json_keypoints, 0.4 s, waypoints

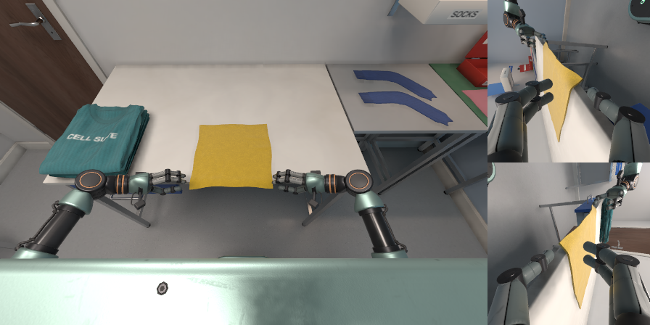R 402 -126 818, 21 87 -44, 10 43 90, 44, tips 0 -31 146, 12 30 147, -12 30 147. L 399 223 826, 22 -87 -44, -11 42 -90, 52, tips 0 38 146, 12 -32 146, -12 -31 146. Base. Head 0 58. Camera 121 1 1409, 53 0 -85, 0 -100 0
{"right": {"points": [376.8, -230.5, 870.9, 398.7, -139.4, 789.3, 405.3, -112.0, 847.1], "thumb": [0.0, -31.4, 145.8], "index": [11.5, 29.8, 146.8], "middle": [-11.5, 30.2, 147.0]}, "left": {"points": [371.8, 327.2, 878.8, 394.8, 237.8, 794.0, 402.7, 207.4, 859.0], "thumb": [0.0, 37.5, 145.6], "index": [11.5, -32.2, 146.4], "middle": [-11.5, -31.2, 146.3]}, "base": [0.0, 0.0, 0.000], "head": [-0.001, 1.011]}

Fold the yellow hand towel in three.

{"right": {"points": [379.1, -227.4, 863.6, 401.0, -136.4, 781.8, 407.7, -108.7, 840.2], "thumb": [0.0, -31.6, 145.8], "index": [11.5, 30.0, 146.8], "middle": [-11.5, 30.4, 147.0]}, "left": {"points": [374.3, 321.3, 866.1, 397.8, 229.8, 786.0, 404.6, 203.8, 841.3], "thumb": [0.0, 28.6, 144.5], "index": [11.5, -25.9, 145.8], "middle": [-11.5, -25.8, 145.8]}, "base": [0.2, 0.1, 0.000]}
